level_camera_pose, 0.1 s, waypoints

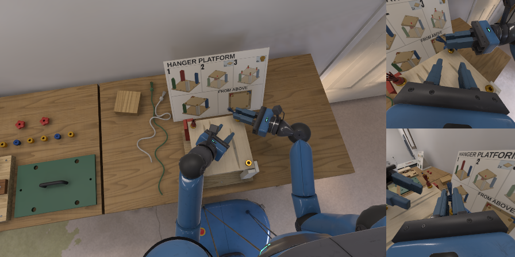R 160 863 363, -90 18 41, 42 0 91, 14. L 108 850 285, 52 56 65, 78 0 -63, 40. Base. Camera 1940, -1 94 33, 100 1 0
R540716341410518541542500591014 L527713321552556565578500437040 B500500500

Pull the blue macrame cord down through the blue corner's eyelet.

R540716341410518541542500591010
